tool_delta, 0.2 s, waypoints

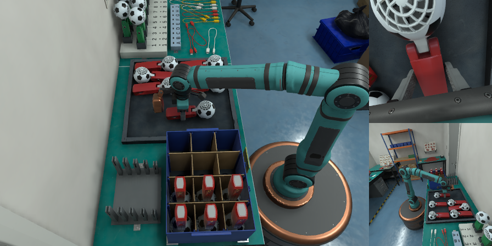R -11 977 710, 0 100 0, 3 0 -100, 58. Base. Camera 1014, 0 83 55, 100 0 0

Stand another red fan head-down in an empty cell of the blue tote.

R495500500500504500500 B500500500
